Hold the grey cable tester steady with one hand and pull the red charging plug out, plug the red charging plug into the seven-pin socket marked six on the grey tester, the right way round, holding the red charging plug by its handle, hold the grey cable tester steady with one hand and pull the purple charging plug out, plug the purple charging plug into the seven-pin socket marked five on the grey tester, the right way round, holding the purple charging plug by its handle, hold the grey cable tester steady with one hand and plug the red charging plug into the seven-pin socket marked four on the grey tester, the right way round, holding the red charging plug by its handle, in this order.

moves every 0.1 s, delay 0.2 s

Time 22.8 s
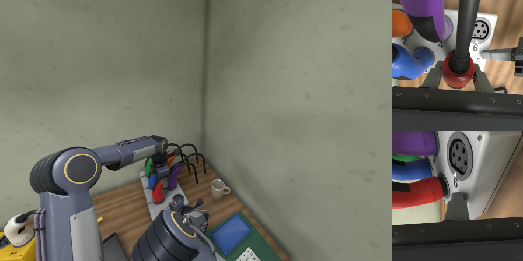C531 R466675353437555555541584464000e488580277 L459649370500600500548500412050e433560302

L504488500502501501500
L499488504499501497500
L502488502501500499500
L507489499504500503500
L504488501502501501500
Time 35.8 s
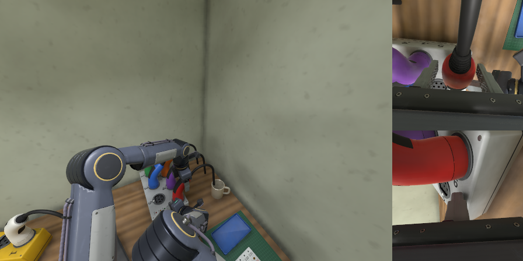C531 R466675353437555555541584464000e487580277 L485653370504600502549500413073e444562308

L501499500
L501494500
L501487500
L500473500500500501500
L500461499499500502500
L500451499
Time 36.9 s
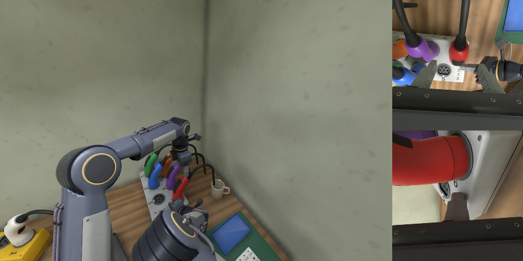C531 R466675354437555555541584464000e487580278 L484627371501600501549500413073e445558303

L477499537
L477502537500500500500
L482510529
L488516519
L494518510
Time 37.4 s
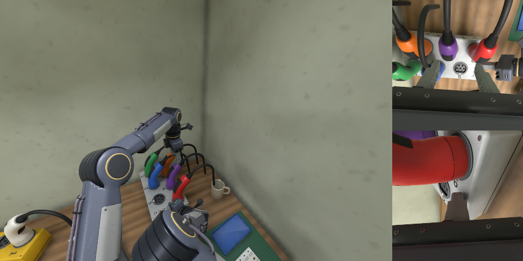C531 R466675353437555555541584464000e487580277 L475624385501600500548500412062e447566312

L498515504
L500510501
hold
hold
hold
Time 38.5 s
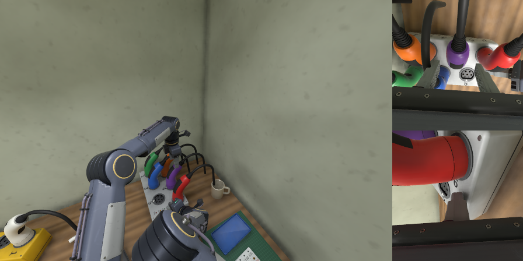C531 R466675353437555555541584464000e487580277 L471638391500600500548500412062e446571317

L500530500
L501520500
L501509500
hold
L500501500
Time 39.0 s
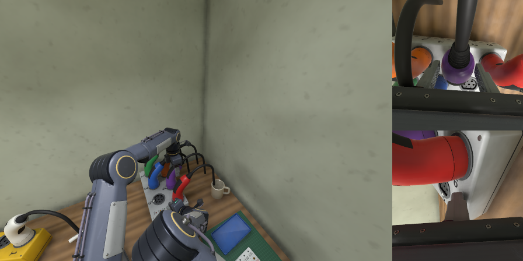C531 R466675353437555555541584464000e487580277 L471652391500600500548500412062e445575319

L500500500500500500460
L500500500499500500460
L500500500499500500460
L500500500500500500500
L501500500500500500460
L501500499500500500490
L501500499500500500490
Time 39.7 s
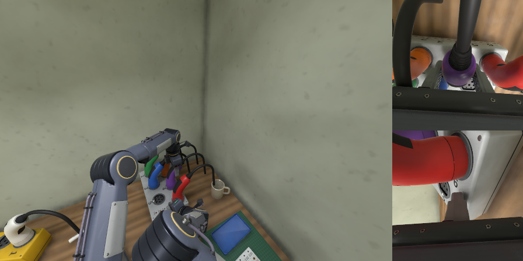C531 R466675353437555555541584464000e487580277 L471653391500600500548500412050e445575319

L501500499500500500490
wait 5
L502496501
L504490503502500499500
L506485504503500500500
L508483502504500501500
L506482503503500500500
L502482505501500497500
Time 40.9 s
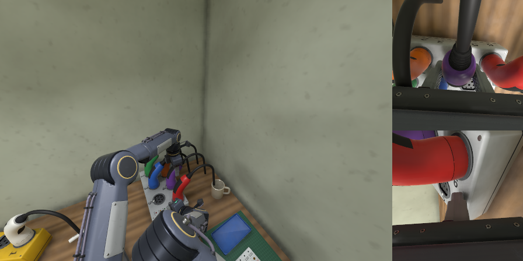C531 R466675353437555555541584464000e488580277 L472653390500600500548500412050e446575319

hold
L506482502504500500500
hold
L503482505502500498500
hold
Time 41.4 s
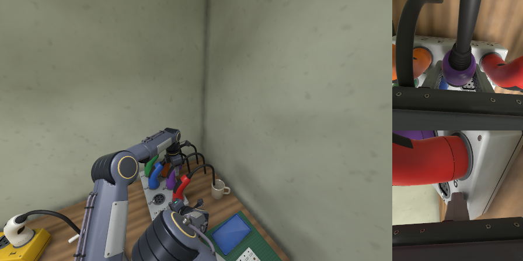C531 R466675353437555555541584464000e488579277 L472653390499600500548500412050e446575319

L507482502503500499500
L508482502
L504482504502500498500
hold
L506482502504500499500
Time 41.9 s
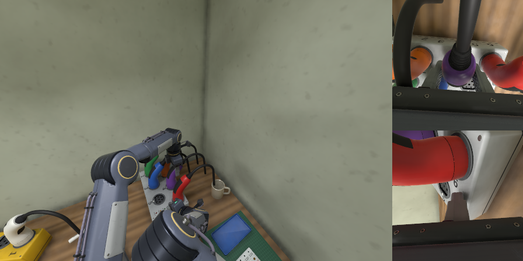C531 R466675353437555555541584464000e488580277 L472652390498600500548501412050e447575319

hold
L504482505502500498500
hold
L507482503503500500500
L507482501
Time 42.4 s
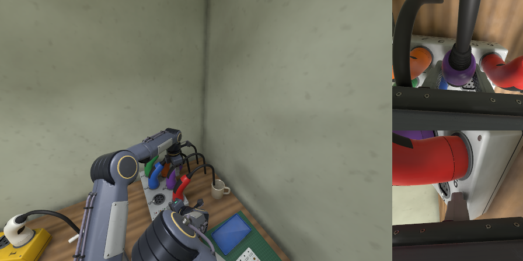C531 R466675353437555555541584464000e488580277 L472652390499600500548500412050e446575319

L503482504502501497500
hold
L507482502504500499500
L508482502
L504482505502500498500
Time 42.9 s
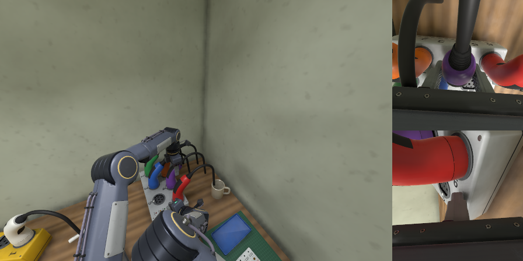C531 R466675353437555555541584464000e488580277 L471652391501600498548498412050e446576319

hold
L507482502504500500500
L508482501505500501500
L503481505502500497500
L502481506
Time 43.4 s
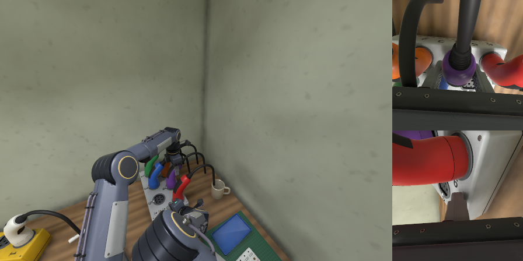C531 R466675353437555555541584464000e488580277 L472652390499600499548500412050e447575319

L506482502504500499500
L508482501505500501500
L504482505502500498500
hold
L506482502504500499500
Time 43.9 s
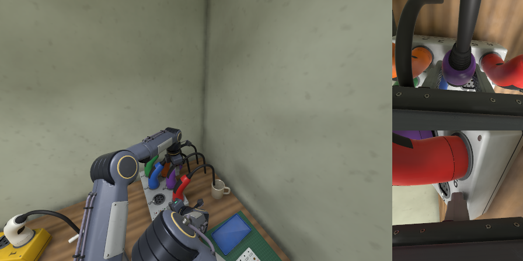C531 R466675353437555555541584464000e488580277 L472651390499600500548501412050e447574318

L508482501
L503481505502500498500
L502481506
L506481502504500499500
L508482501505500501500
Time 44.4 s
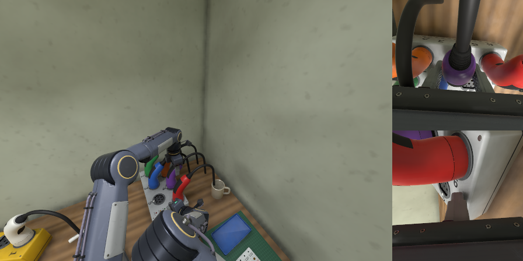C531 R466675353437555555541584464000e488580277 L472651390499600500548500412050e447575319

L503482505502500498500
L502481506
L506482502504500499500
L508482501505500501500
L503481505502500498500
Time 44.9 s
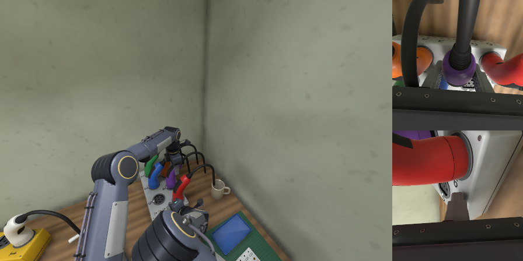C531 R466675353437555555541584464000e488580277 L471651391500600498548498412050e446575319

L502481506
L506482502504500500500
L508482501505500501500
L503481505502500497500
L502481506
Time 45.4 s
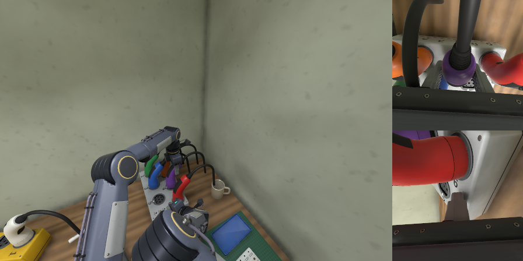C531 R466675353437555555541584464000e488580277 L472650390499600499548500412050e447575318

L507482502504500500500
L508482501
L503482505502500497500
L501481506
L507481502504500500500
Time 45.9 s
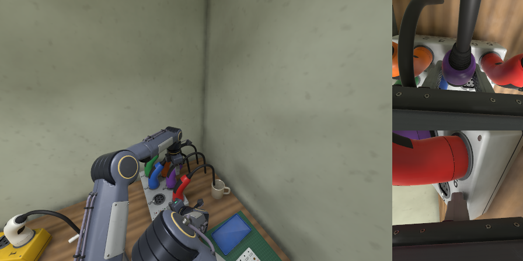C531 R466675353437555555541584464000e488580277 L472650390498600501548502412050e447574318

hold
L503481505502501497500
L501481506
L506482502504500500500
L509482501505500502500
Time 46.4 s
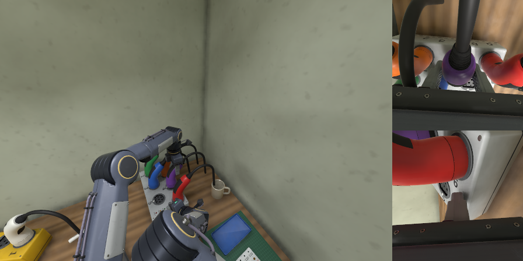C531 R466675353437555555541584464000e488580277 L472650390499600500548500412050e447574318

L503481505502500497500
L501481506
L507482502504500500500
L508482501
L503481504502500497500
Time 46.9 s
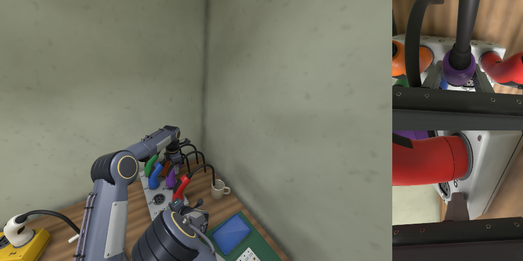C531 R466675353437555555541584464000e488580277 L471649391501600499548499412050e446575319

hold
L507482502504500500500
L509482501
L503482505502500498500
L501481506
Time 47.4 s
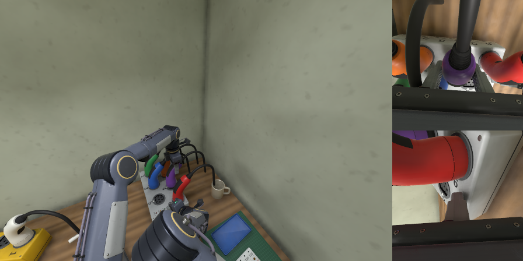C531 R466675353437555555541584464000e488580277 L472649390500600499548500412050e447574318

L506482502504500500500
L508482500505500501500
L502481505502500497500
L501481506
L507482502504500500500
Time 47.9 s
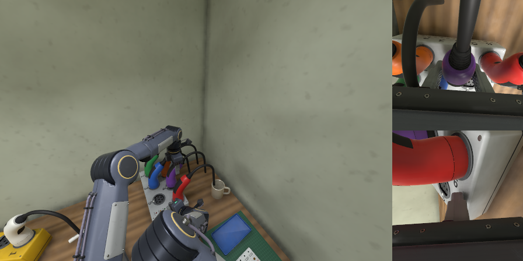C531 R466675353437555555541584464000e488580277 L472649390498600501548502412050e447573318

L509482500505500502500
L503482505502500497500
L499481507
L503483504502501498500
L506488501
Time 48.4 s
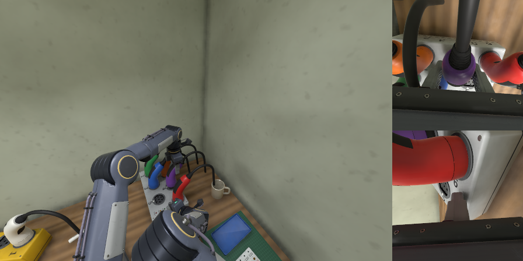C531 R466675353437555555541584464000e488580277 L472648391499600500548500412050e447574318

L505493501504500500500
hold
L501497502
hold
L501494501
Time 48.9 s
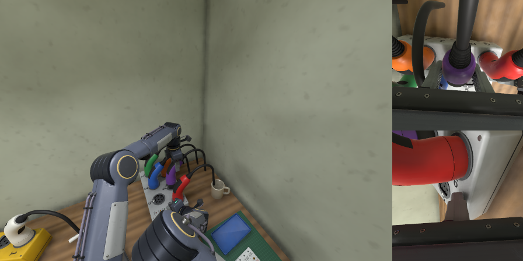C531 R466675353437554555541584464000e487580278 L472644391500600501548501412050e447573318

L500489501
L497482497501500498500
L494477492501500497500
L488479483
L483486473
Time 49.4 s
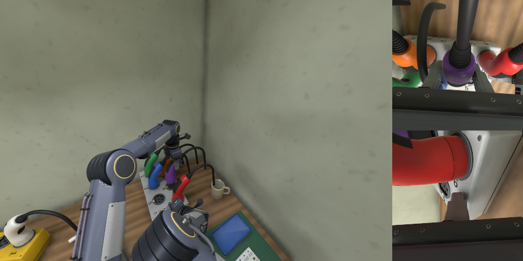C531 R466675353437554555541584464000e487580277 L472640391502600502548501412050e446572317

L478493465
L476496460
L478499463
L484502473
L490507484
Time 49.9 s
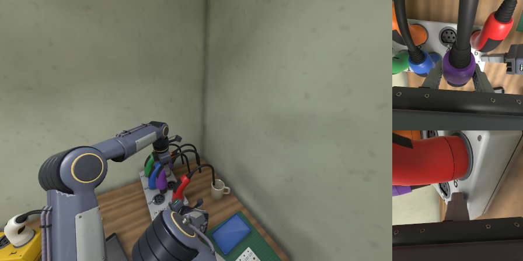C531 R466675353437554555541584464000e487580278 L462635375503600503548501412050e436560304

L496512494
L500513499
L501511501
L501509500
L500508500
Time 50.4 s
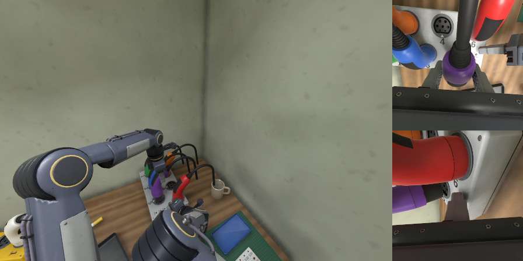C531 R466675353437555555541584464000e487580278 L458640369503600502548500412050e432557298

L500504500
L500501500
hold
hold
hold
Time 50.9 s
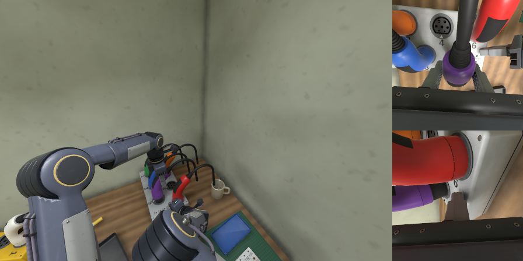C531 R466675353437555555541584464000e487580278 L458644369503600502548500412050e432557299

L500502499
L499509499499500500500
L499515498
L498518497498500501500
L498518496
L497518496497500501500
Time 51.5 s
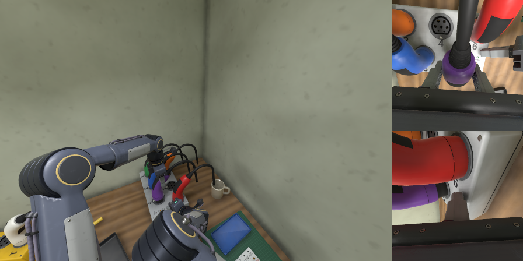C531 R466675353437555555541584464000e487580277 L458647369504600502548500412050e432558300

L497517495497500501500
L500517493498500503500
L498517494497500502500
L492517498495500497500
L491518498495500497500
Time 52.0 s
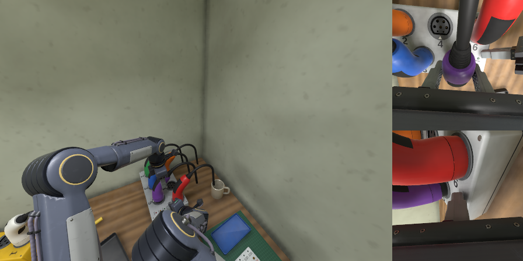C531 R466675354437554555541584464000e487580278 L458649369501600504548503412050e432558301

L498518494498500502500
L500518493
L494518497496500500500
hold
L497518494497500502500
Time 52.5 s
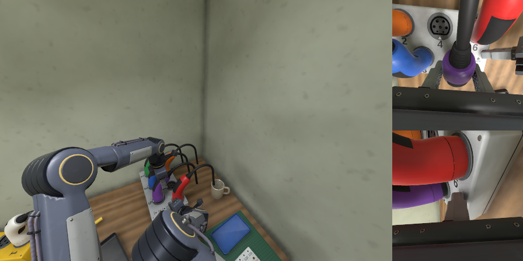C531 R465675354437554555541584464000e487580278 L458649369502600503548502412050e432558301

L499518493
L493518496496500500500
L492518497495500498500
L497518494498500502500
hold
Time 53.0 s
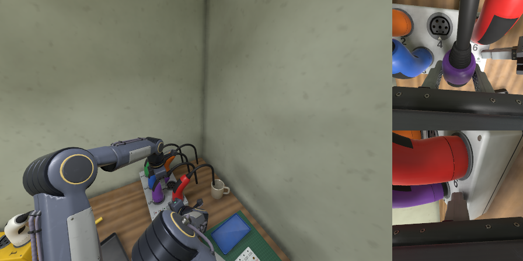C531 R465675354437554555541584464000e487580278 L458650370503600502548500412050e431559302

L493518497496500500500
L492518498
L497519494497500502500
L499519493
L493518496496500500500
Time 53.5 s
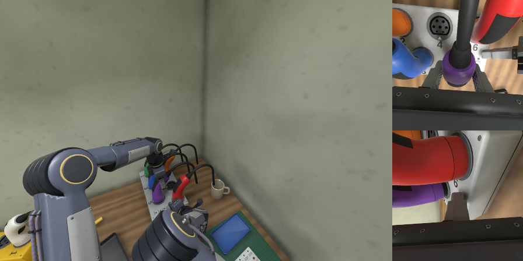C531 R466675354437554555541584464000e487580278 L457650370505600501548499412050e431560302

L492518497
L497518494497500502500
L499519493
L493519496496500500500
hold
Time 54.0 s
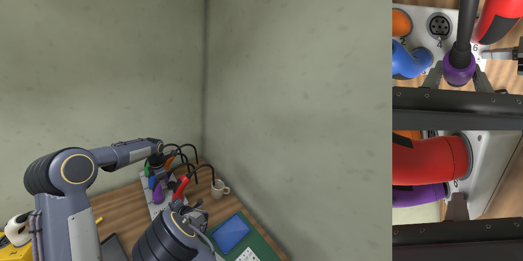C531 R466675354437554555541584464000e487580278 L458651370504600502548500412050e432559302

L497519494498500502500
hold
L493519496496500500500
hold
L497518494497500502500
